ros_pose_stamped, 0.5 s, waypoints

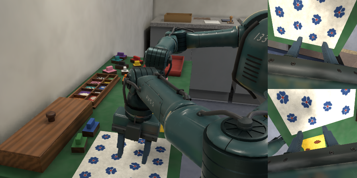R 410 62 79, 12 0 -99, 99 -1 12, 53. L 409 243 79, 12 -1 -99, -99 1 -12, 53. Base. Camera 278 750 490, 22 -89 -40, -97 -25 0
right_pose: {position: {x: 0.4099, y: 0.0620, z: 0.0794}, orientation: {x: 0.708, y: 0.704, z: 0.044, w: 0.043}}
right_gripper: {position: 0.0529}
left_pose: {position: {x: 0.4089, y: 0.2428, z: 0.0793}, orientation: {x: -0.702, y: 0.710, z: -0.043, w: 0.040}}
left_gripper: {position: 0.0533}
base: {forward: 0.0000, left: 0.0000, turn_left: 0.000}

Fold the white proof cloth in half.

right_pose: {position: {x: 0.4533, y: 0.0724, z: 0.0456}, orientation: {x: 0.695, y: 0.719, z: 0.010, w: 0.003}}
right_gripper: {position: 0.0589}
left_pose: {position: {x: 0.4439, y: 0.2524, z: 0.0452}, orientation: {x: -0.720, y: 0.694, z: -0.006, w: 0.002}}
left_gripper: {position: 0.0593}
base: {forward: 0.0000, left: -0.0002, turn_left: 0.000}
